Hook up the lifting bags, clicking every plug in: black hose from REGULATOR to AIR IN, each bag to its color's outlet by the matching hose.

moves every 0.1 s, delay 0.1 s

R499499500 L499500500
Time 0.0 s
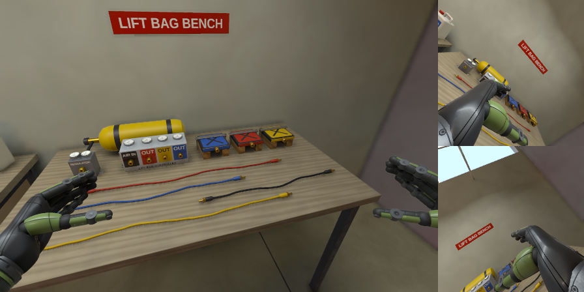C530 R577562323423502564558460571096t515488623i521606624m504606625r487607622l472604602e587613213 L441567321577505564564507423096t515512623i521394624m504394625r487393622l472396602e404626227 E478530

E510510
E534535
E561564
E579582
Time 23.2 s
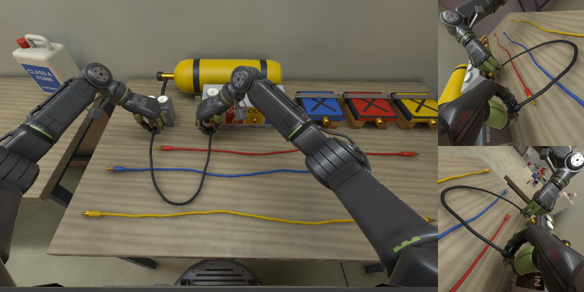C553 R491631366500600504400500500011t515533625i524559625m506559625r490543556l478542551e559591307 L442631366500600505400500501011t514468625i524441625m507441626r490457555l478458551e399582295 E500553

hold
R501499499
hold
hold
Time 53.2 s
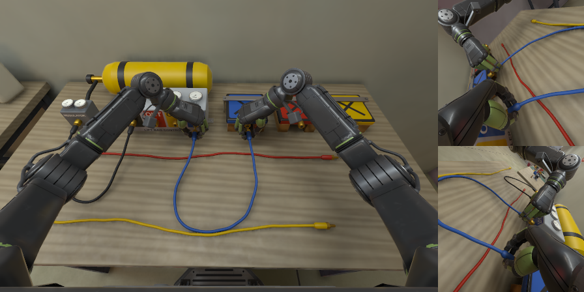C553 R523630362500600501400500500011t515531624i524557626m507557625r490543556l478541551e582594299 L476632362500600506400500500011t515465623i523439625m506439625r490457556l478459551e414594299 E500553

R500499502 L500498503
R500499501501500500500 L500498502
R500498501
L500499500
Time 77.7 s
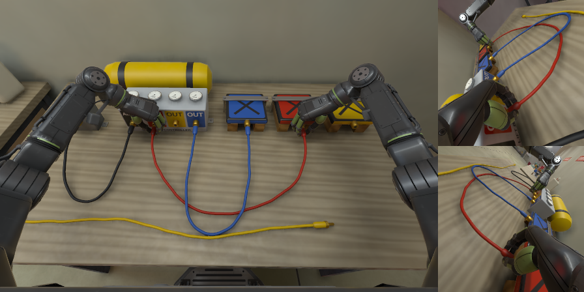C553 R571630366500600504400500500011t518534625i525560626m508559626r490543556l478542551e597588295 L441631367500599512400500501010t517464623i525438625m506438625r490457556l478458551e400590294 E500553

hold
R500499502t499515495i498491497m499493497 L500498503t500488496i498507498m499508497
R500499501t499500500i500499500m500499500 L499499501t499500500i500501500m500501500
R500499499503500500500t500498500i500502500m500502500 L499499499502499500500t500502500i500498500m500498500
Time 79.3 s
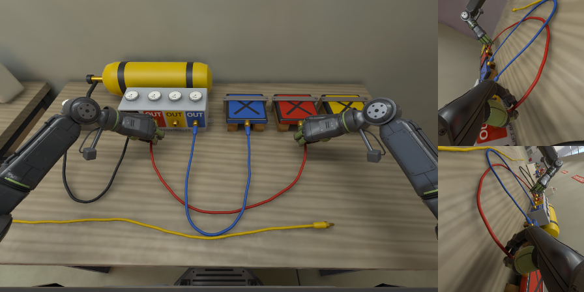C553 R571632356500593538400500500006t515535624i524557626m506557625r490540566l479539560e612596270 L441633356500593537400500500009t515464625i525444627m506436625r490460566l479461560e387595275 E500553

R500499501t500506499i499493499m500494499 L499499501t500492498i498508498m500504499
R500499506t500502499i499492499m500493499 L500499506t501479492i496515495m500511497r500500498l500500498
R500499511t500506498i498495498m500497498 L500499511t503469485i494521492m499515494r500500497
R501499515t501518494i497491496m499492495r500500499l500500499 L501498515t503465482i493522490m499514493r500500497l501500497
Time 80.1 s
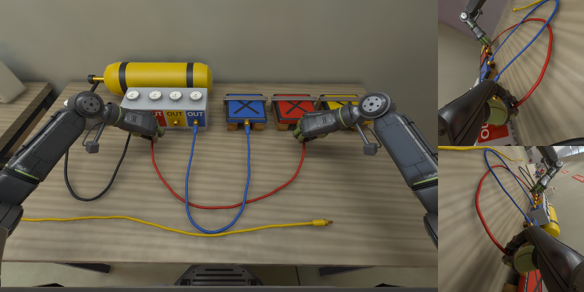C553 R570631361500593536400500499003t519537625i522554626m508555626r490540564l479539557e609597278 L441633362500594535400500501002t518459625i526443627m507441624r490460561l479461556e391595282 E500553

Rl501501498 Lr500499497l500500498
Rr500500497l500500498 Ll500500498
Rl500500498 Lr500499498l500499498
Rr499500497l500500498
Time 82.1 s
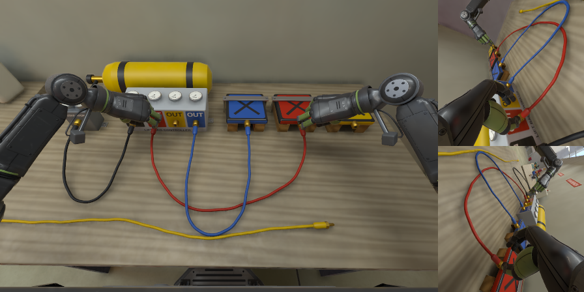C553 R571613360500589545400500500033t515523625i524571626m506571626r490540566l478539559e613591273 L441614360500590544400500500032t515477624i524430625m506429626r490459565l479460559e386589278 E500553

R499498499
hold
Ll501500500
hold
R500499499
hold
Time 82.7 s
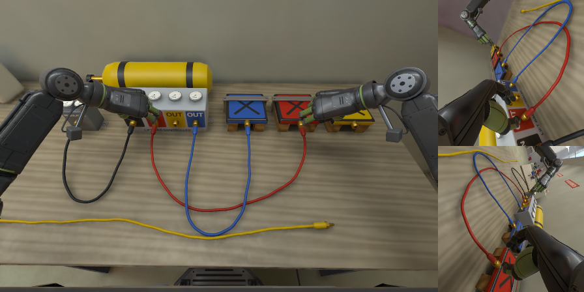C553 R571611360500589545400500500032t515523625i524570626m506571626r490540566l479539560e614590274 L441612361500589545400500500032t515477624i524430625m506429626r490460566l479461559e386589278 E500553

R500499499500501500500 L499499499500499500500
R502498497500508500500 L494498497500492499500
R504497494500515500500 L488497494500485499500
R506497491501518500500 L481496491500481500500
R508497489501519500500 L476496490500481500500
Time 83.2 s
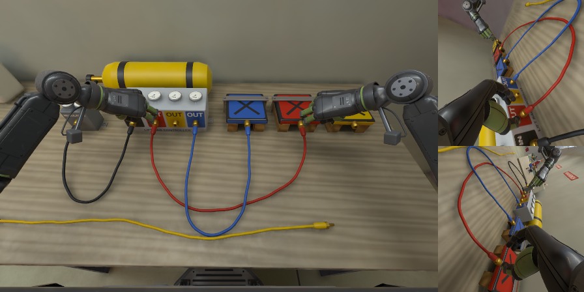C553 R572611359506589545401500511032t515523625i524570626m506571626r490540566l479539560e615590270 L438612359495589545401500489032t515477624i524430625m506429626r490460566l479461559e383589275 E500553

R510498488500519500500 L471498489500481500500
R511499487500519500500 L468499488500481500500
R513499487500519500500 L465499487500481500500
R514499485500519500500 L461500486500481500500
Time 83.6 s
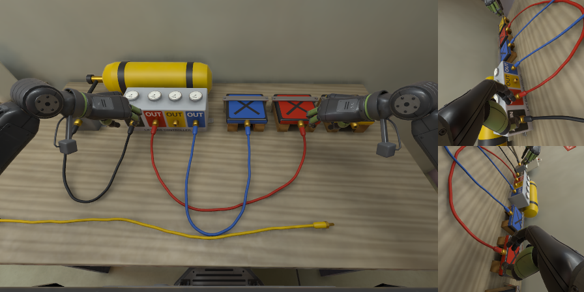C553 R577610354518589542408501539032t515523625i524570626m506571626r490540566l479539560e620589262 L426611355482589541408500461032t515477624i524430625m506429626r490460566l479461559e376585265 E500553

R515500484500519500500 L459500485500481500500
R515500484501519500500 L458500484500481500500
R516501484500519500500 L457501484500481500500
R516502484500518500500 L457502484500481500500
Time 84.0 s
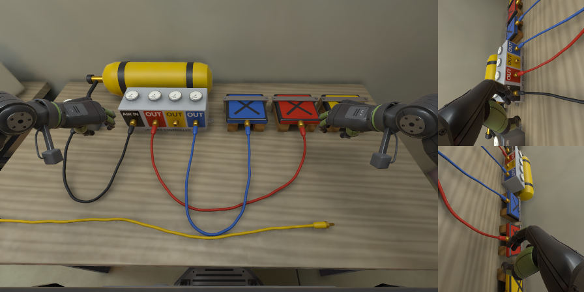C553 R584610348529589535423500563032t515523625i524570626m506571626r490540566l479539560e624585254 L408611349471589535423500436032t515477624i524430625m506429626r490460566l479461559e369575252 E500553

R516502484500518500500 L458503485500481500500
R516503485500519500500 L460503486500481500500
R515503486500519500500 L463503486500481500500e499444493
R514504487500519500500 L465503487500481500500e502463495
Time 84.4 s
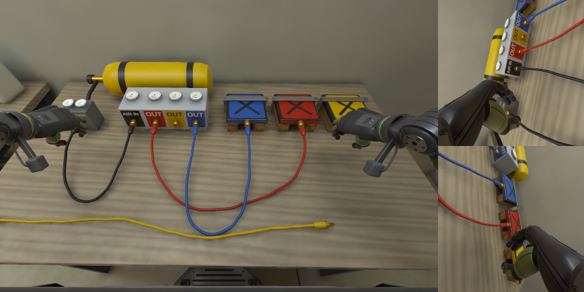C553 R591612341538589526443500582032t515523625i524570626m506571626r490540566l479539560e626583247 L390613343463589525444500417032t515477624i524430625m506429626r490460566l479461559e365552244 E500553

R513505488500519500500 L467504489500480500500
R511506489500519500500 L470506490500481500500
R509506491500519500500 L475506491500481500500
R507507493500519500500 L480508493500481500500
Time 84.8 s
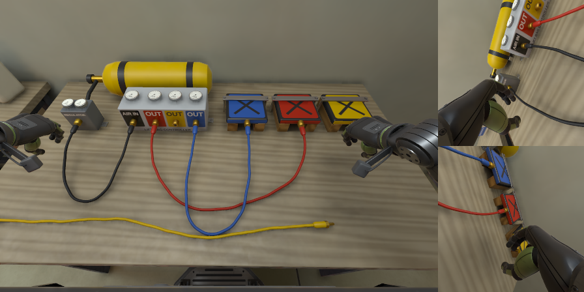C553 R597614336543589515469500595032t515523625i524570626m506571626r490540566l479539560e625586244 L375615338457589514469500405032t515477624i524430625m506429626r490460566l479461559e365541242 E500553

R506508496500519500500 L487509496500481500500
R504508498500517499500 L492508498500482500500
R502505499500511499500 L497504499500488500500
L499501499
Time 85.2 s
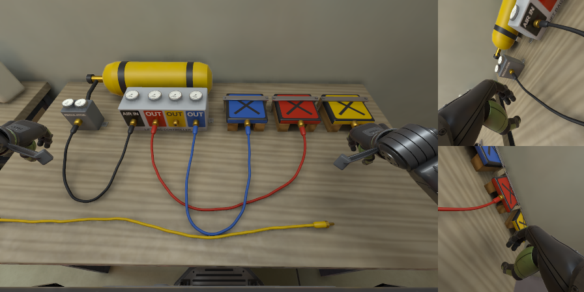C553 R600617334545589502496500600032t515523625i524570626m506571626r490540566l479539560e621593248 L369618335455589502497500400032t515477624i524430625m506429626r490460566l479461559e365548243 E500553

hold
hold
hold
hold
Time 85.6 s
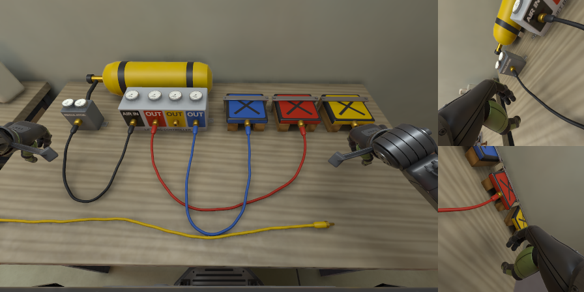C553 R600618333546589501499500600032t515523625i524570626m506571626r490540566l479539560e620594249 L368619335455589500501500400032t515477624i524430625m506429626r490460566l479461559e365550243 E500553

R501500499
hold
R501500499
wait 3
B494504500
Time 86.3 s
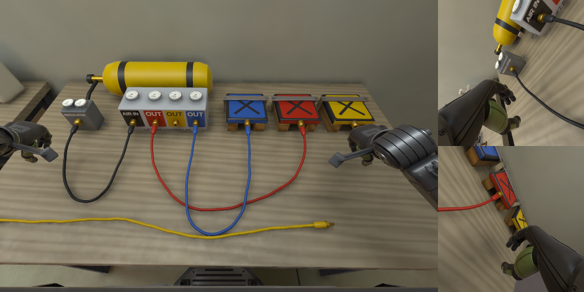C553 R600618333546589501499500600032t515523625i524570626m506571626r490540566l479539560e620594248 L368619335455589500500500400032t515477624i524430625m506429626r490460566l479461559e365550243 E500553

B484512500
R499498497500500500500 L499499497500500500500 B472521499
L496499494 B462528499
R496495495 B455533499
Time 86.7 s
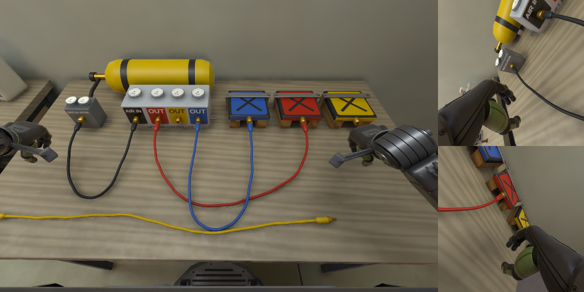C554 R599619332545589500499500600032t515523625i524570626m506571626r490540566l479539560e619594245 L368619334454589499500500400032t515477624i524430625m506429626r490460566l479461559e363549240 E500553

B452535499
B451536499
B454534499
B460530499
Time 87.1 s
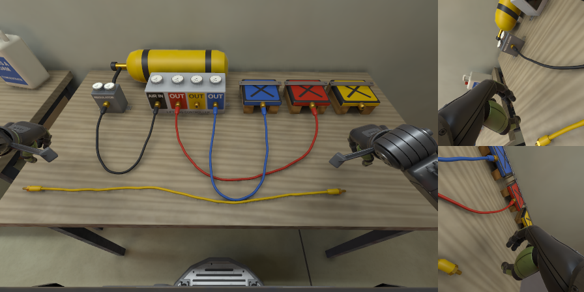C553 R600618333546589501499500600032t515523625i524570626m506571626r490540566l479539560e621594249 L368619335455589500500500400032t515477624i524430625m506429626r490460566l479461559e365550244 E500553

B468524499
B478516500
B489508500
hold
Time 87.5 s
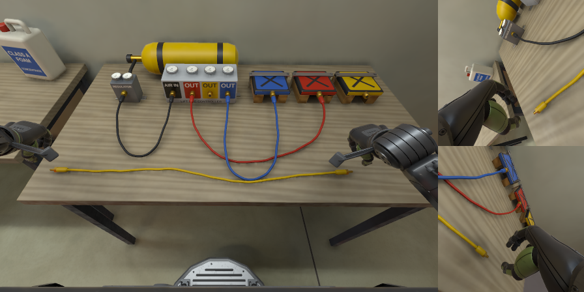C553 R601617334546589501499499600032t515523625i524570626m506571626r490540566l479539560e622594250 L369619336455589500500500400032t515477624i524430625m506429626r490460566l479461559e366551245 E500553

hold
hold
hold
hold
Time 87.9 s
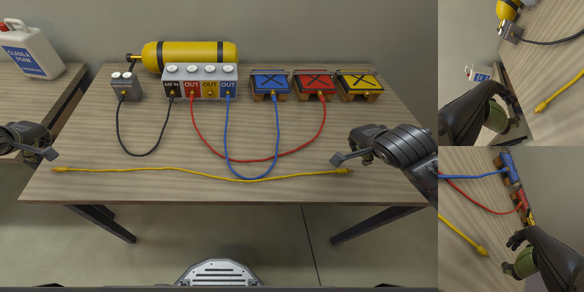C553 R600619333545589500499500600032t515523625i524570626m506571626r490540566l479539560e620594247 L368619335455589500500500400032t515477624i524430625m506429626r490460566l479461559e364551242 E500553

hold
hold
hold
hold
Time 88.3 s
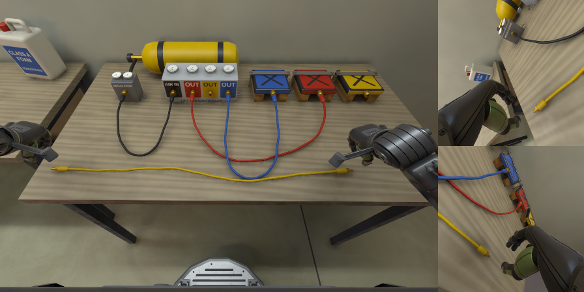C553 R600618333546589500499500600032t515523625i524570626m506571626r490540566l479539560e621594249 L368619335455589500500500400032t515477624i524430625m506429626r490460566l479461559e365550243 E500553

R500513500500499508500 L501512499500500492500
R500527501500499516500 L502526499500501485500
R500532501499499519500 L502533498500501482500
R500532501499499518500 L502532498500501481500
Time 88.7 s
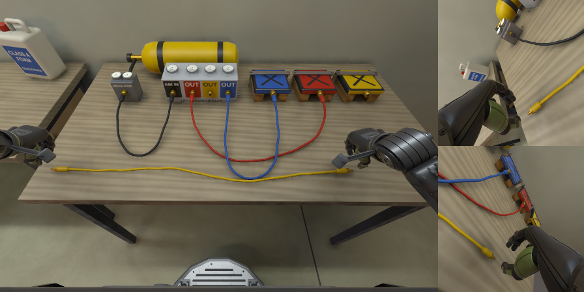C553 R599624334535594501498500600032t515523625i524570626m506571626r490540566l479539560e620595244 L369625335465594500500499400032t515477624i524430625m506429626r490460566l479461559e365551243 E500553

R501531501500498518500 L501531498500501481500
R501528501500498518500 L500527499500501483500
R501522500500499511500 L500522500500500489500
R500516499 L501515500
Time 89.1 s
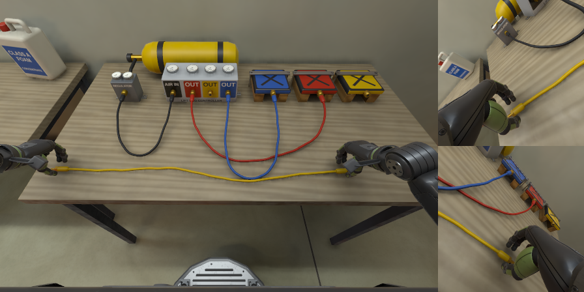C553 R599638335509600500496500600032t515523625i524570626m506571626r490540566l479539560e618598238 L370639334492600500499499400032t515477624i524430625m506429626r490460566l479461559e365556244 E500553

R500509499 L501508499
hold
Li500499500
Li500499500
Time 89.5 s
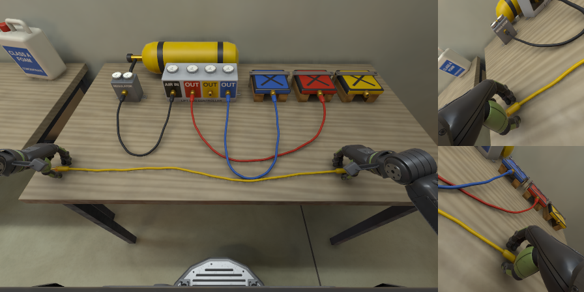C553 R598642335505600501496499600032t515523624i524570625m506571626r490540566l479539560e617600238 L370642335495600500499500400032t515477624i524430625m506429626r490460566l479461559e365560244 E500553

Rt500505500i500495500m500494500 L501503499t500496500i500504500m500506499
R502502499 L501501500500501500500
R503501499t500506500i500494500m500494500 L502500500500502500500i500505500m500505500
Rt500505500i500494500m500494500 L502499500t500496500i500505500m500504500
Rt500504500i500494500m500494500 Lt500496500i500505500m500504500
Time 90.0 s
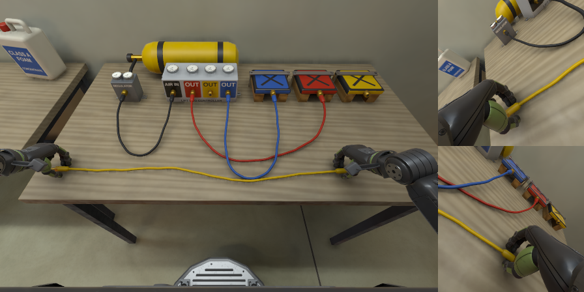C553 R599642335505600501496499600023t515528625i524567626m506565626r490540566l479539560e617600237 L370642335496600500498500400026t515475624i524434625m506435625r490460566l479461559e365560244 E500553

R501501498t500504500i500493500m500494500 Lt500496500i500505500m500505500
Rt499500500i500492500 Lt500496500i500505500m500505500
Ri500492499m500499499 Lt500496500i500505500m500505500
Rt500502499i499495499m500498499 Lt500501500i500506500m500505500
